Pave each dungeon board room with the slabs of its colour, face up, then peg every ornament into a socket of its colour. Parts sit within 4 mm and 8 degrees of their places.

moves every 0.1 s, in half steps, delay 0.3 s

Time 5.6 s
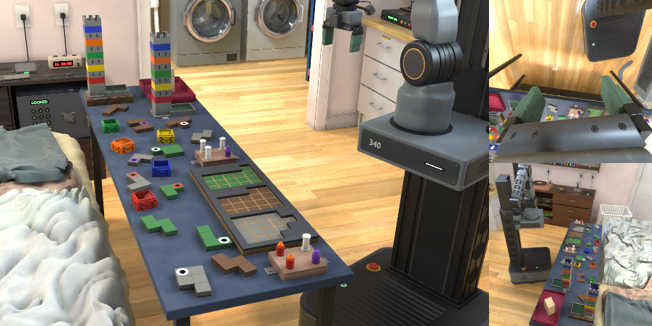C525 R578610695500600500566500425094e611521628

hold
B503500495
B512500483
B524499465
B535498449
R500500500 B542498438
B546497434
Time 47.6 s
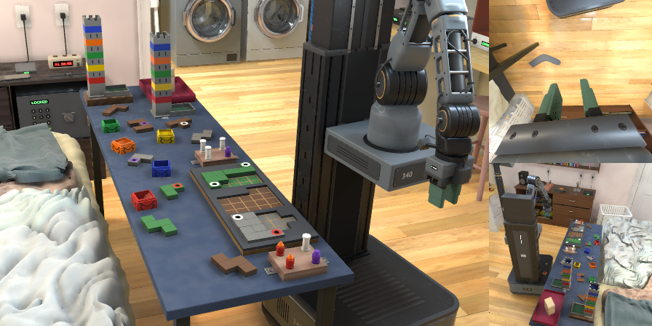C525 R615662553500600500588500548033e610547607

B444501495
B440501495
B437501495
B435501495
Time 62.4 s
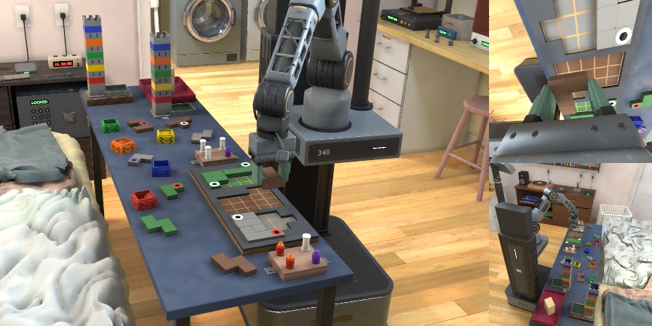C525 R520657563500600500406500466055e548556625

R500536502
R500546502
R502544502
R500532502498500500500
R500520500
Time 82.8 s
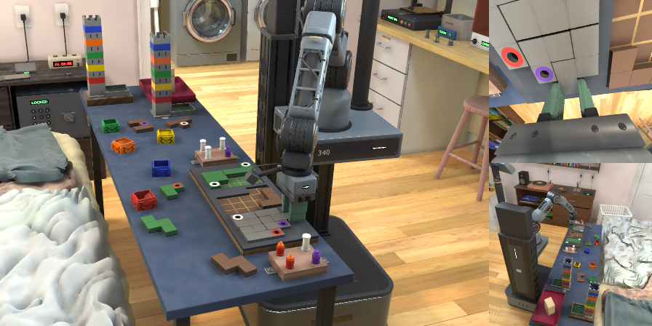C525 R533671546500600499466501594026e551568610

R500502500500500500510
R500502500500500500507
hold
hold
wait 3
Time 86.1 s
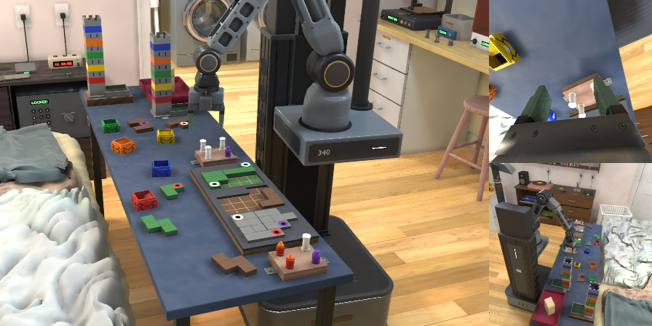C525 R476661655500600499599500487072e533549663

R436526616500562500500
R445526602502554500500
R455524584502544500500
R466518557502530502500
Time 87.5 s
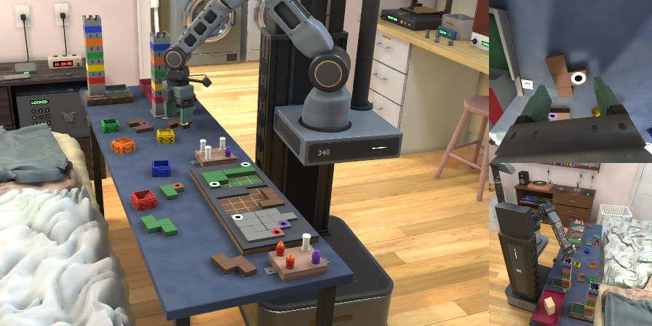C525 R455670694499600500566500425072e515562680

R500516500
R500512500
hold
hold
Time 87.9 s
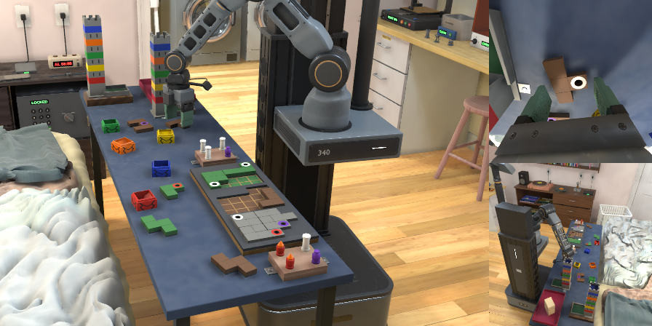C525 R456673694499600500566500425072e513563680

hold
hold
R502486496500500500490
R504468490
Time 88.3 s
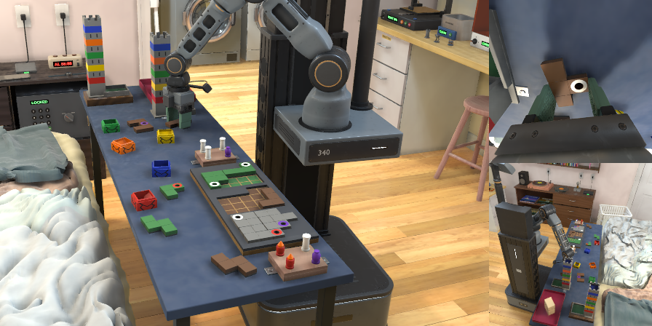C525 R456675694499600500566500425055e513564680

R509442474500502500500
R518426453500504500500
R530428427500506500500
R539448405500508500500
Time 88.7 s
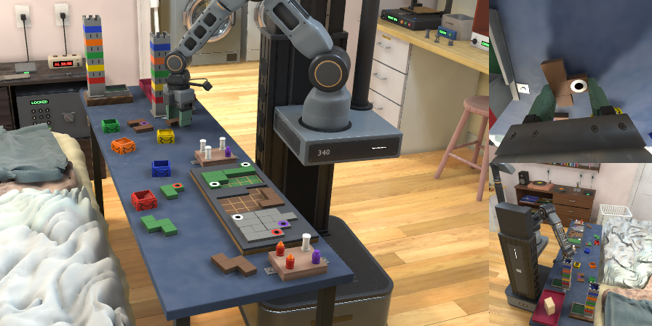C525 R456670693499600500566501425055e517560678

R542474389500508498500
R546490380498508498500
R548500376498510500500
R550500376498510500500
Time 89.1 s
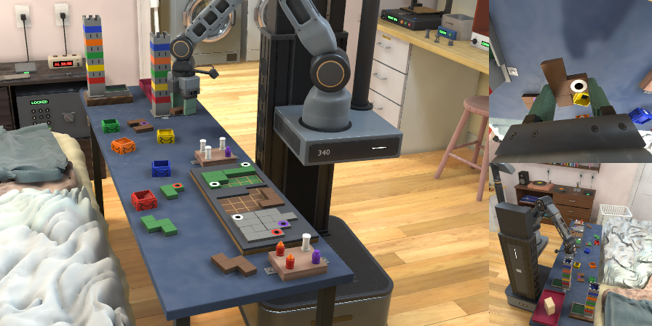C525 R463657676499600501562501421055e528551669

R550502376500510500500
R550502376500510500500
R550502376498510498500
R548500374498510498500
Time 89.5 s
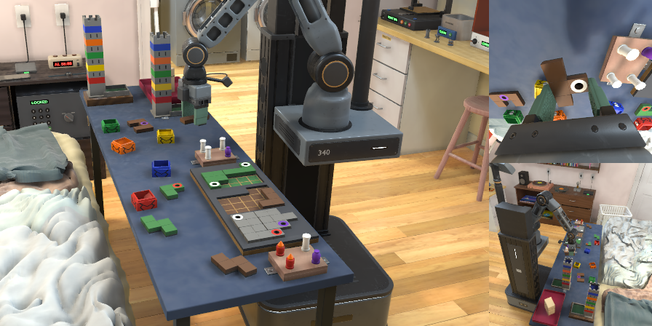C525 R473656650499600500556501417055e534548660

R548502374498510500500
R550504374498510500500
R550508376498510500500
R548514374500510500500
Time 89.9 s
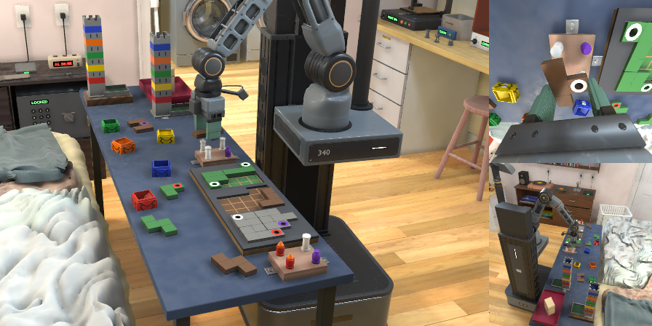C525 R483656623499600501550501413055e538548650

R548520374500510498500
R548524374498510498500
R548526376498510500500
R548528380498508500500
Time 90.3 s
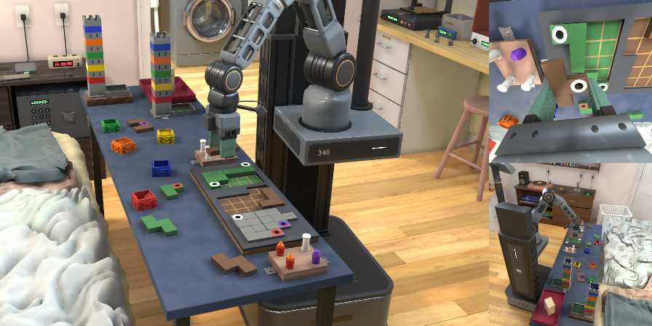C525 R494658597499600501543501410055e539552638

R542526395498508500500
R533524413498506500500
R522518439498504500500
R515512461500504500500
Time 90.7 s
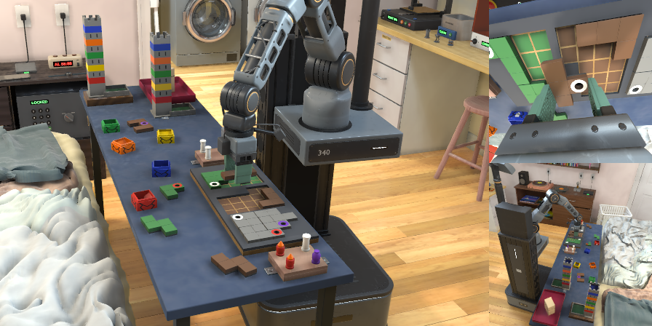C525 R504664572499600500537500407055e540560624

R505506482
R502502494
hold
hold
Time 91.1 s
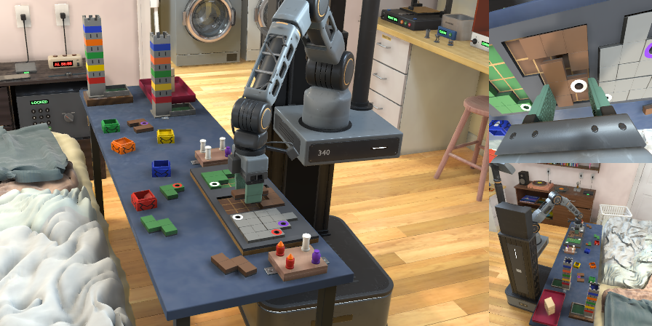C525 R508667560499600500534500406055e540565618

hold
R500504500
R500510502
R500512502
R500512502
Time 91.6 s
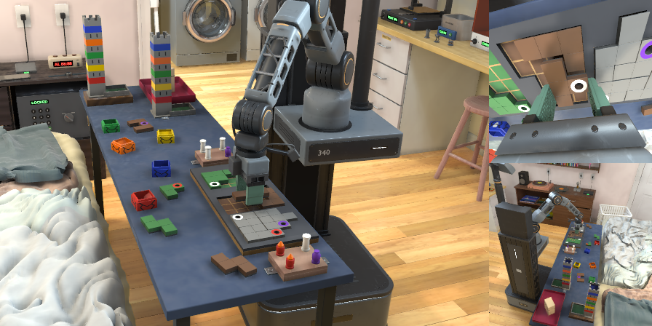C525 R508667560499600500534500406055e540565618

R500514500
R500514500
R500510500
R500508500
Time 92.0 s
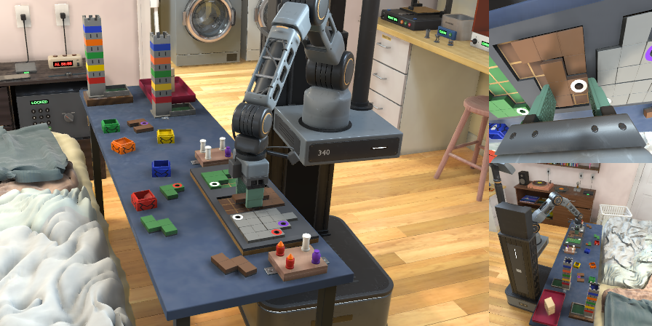C525 R508669560499600500534500406055e540566617

hold
hold
hold
R500502500500500500510
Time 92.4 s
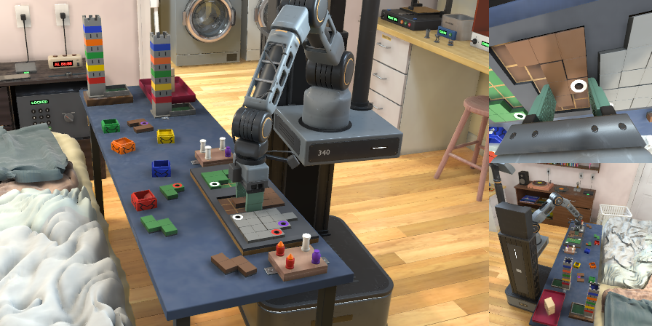C525 R508672560499600500534500406055e539567616

R500502500500500500507
hold
hold
R500500500
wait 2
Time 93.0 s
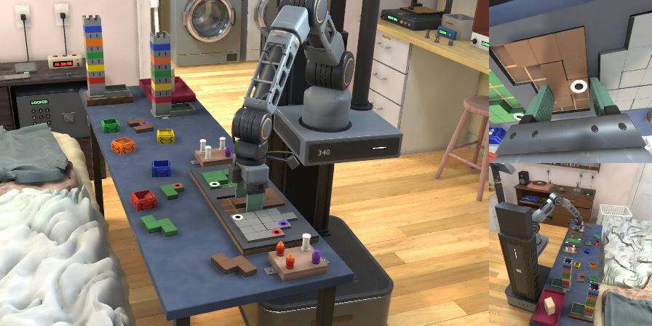C525 R508672560499600500534500406062e539567616

hold
R500484500
R498466502
R492446510500504500500
R485438525500508500510
R470454547500516500500
R454478570500524500500
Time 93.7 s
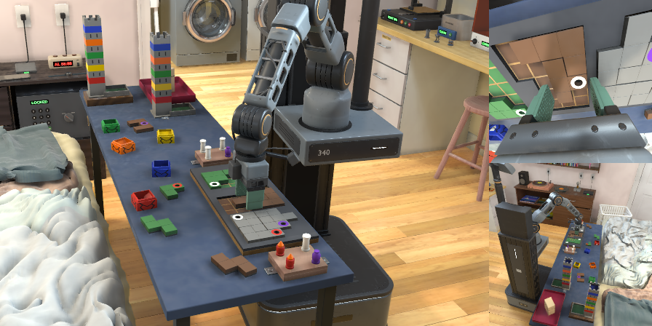C525 R508667561499600500533500406062e540563619

R439494590500530500500
R432498606500534500500
R426500613500538500500
R426500615500540500500
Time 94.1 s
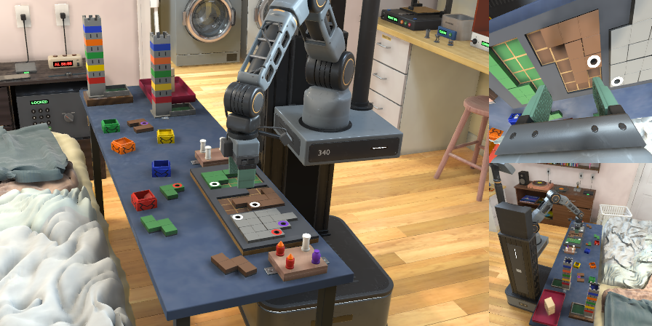C525 R500659572499600500520500402072e538557629

R426500615502538500500
R426500615502538500500
R424500615502538500500
R424500617500538500500
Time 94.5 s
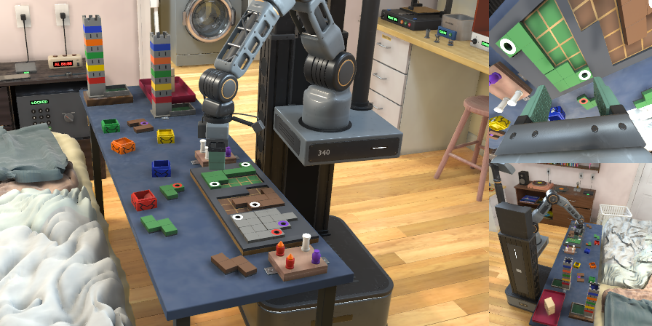C525 R485659596500600499492499400072e533554640

R424500615500538502500
R424500615502540502500
R424500615502538500500
R424504615500538500500
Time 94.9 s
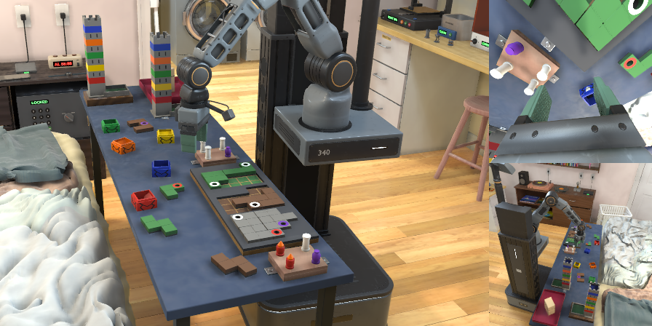C525 R469659621500600499465499406072e526554650

R424508615500538500500
R422514617502538502500
R422520617502538502500
R426522613502538500500
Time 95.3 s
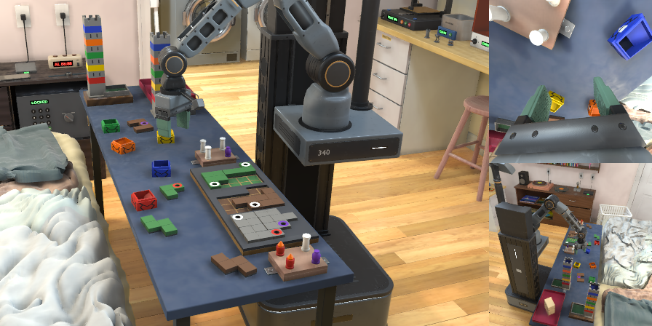C525 R453659646500600499440499420072e518558659

R435522598500534500500
R445522582500528502500
R460518555502518502500
R475512533502512500500
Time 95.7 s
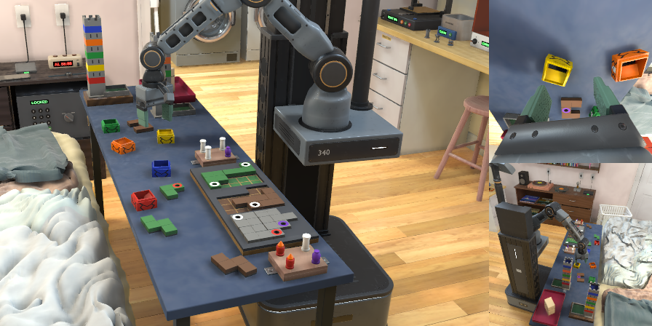C525 R438663670500600500420500440072e507568670

R488506514
hold
hold
hold
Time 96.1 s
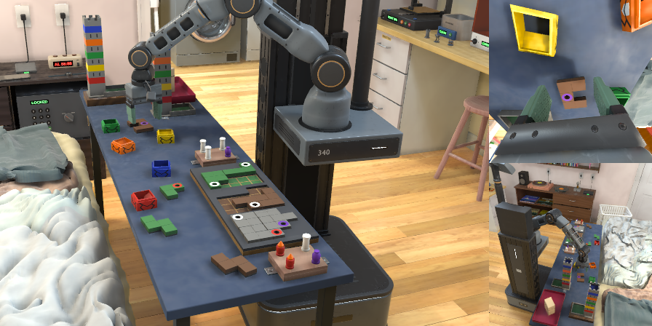C525 R431666681500600500413500451072e503574673

hold
R500506500
R502514502
R502520502
R502522500
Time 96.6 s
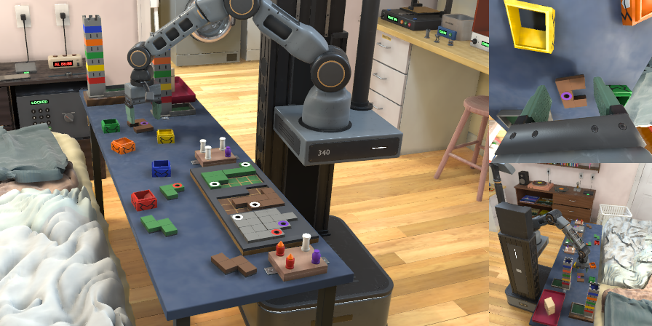C525 R430667681500600500413500450072e503574673

R500524498500502500500
R500524500500502500473
R500518500
R500512500
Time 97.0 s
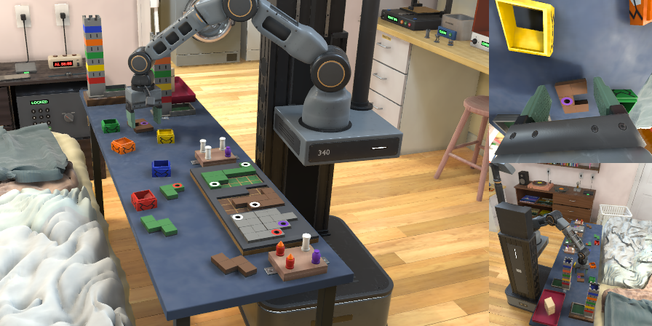C525 R431671681500600500413500451072e501576674

hold
R500502500
hold
hold
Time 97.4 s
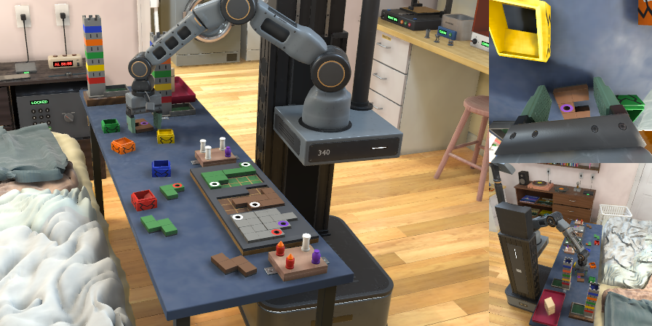C525 R431674681500600500413500451065e500577674

hold
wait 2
R500486500
R500470500
R504450496500496500500
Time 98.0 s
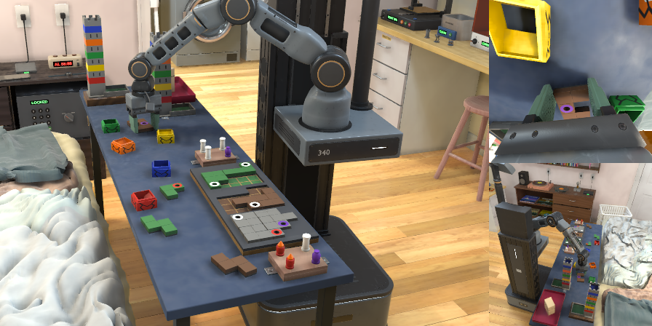C525 R431674681500600500413500451055e501577674

R508438488500490500500
R517450469500476500500
R528472451500462500500
R544490426500444500500
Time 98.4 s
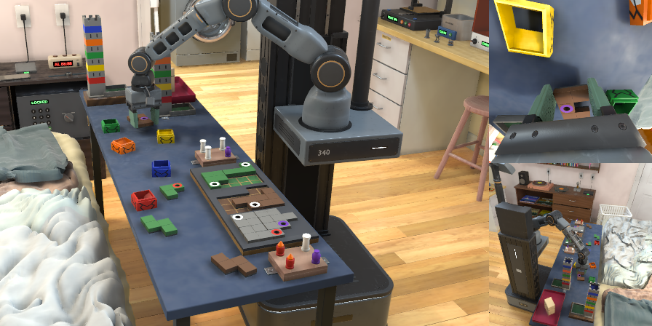C525 R431667680500600500414500449055e504572673

R555496408500430500500
R563500396500420500500
R564500392500416500500
R566500390500416500500
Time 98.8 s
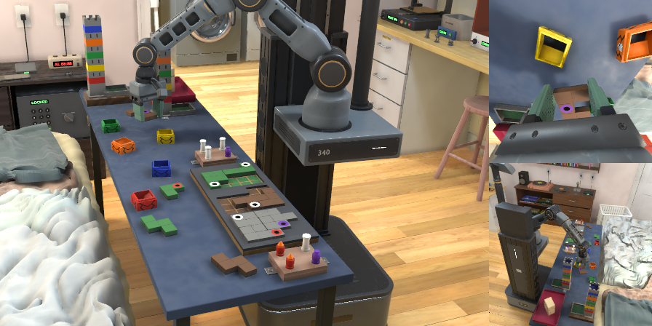C525 R438661668499600500435499424055e510564666

R566500390500416498500
R566500390500414498500
R566500388500414500500
R564498388500414500500
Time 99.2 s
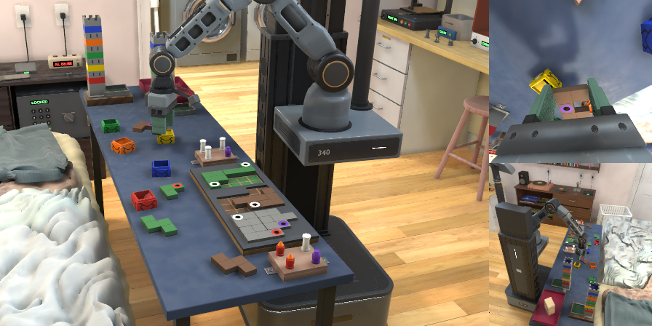C525 R452662645499600500491500400055e518559656

R564500390500414500500
R564500390498414498500
R566500390498416498500
R564502388500416500500
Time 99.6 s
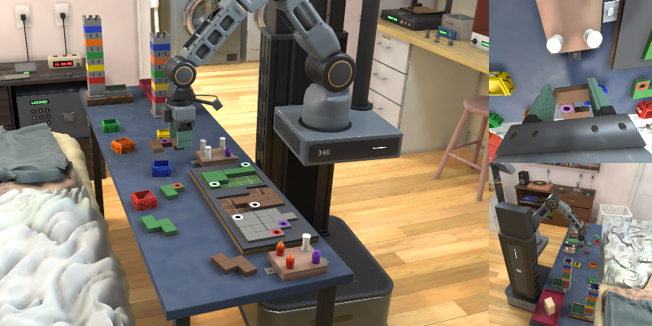C525 R466662621499600501553501415055e525556646

R564506388500414500500
R564510388500416500500
R562516392498418500500
R555518406498428500500
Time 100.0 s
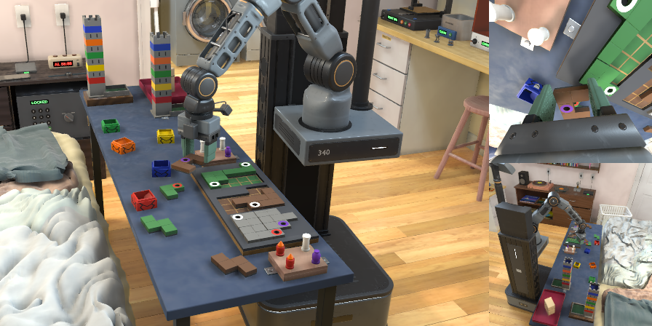C525 R480662597499600500593501463055e530557636

R543518424500442498500
R530512447500460498500
R517508467498476500500
R508504486498490500500
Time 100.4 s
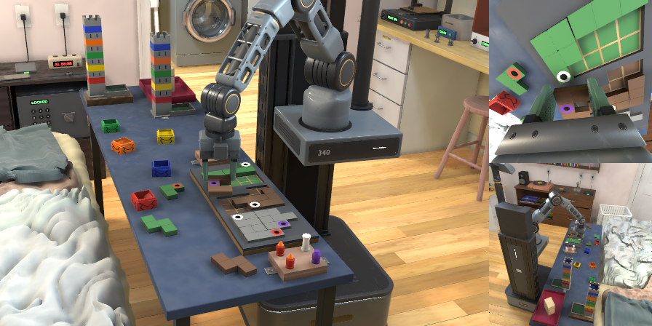C525 R492665576499600500598501518055e534562625

hold
hold
hold
hold
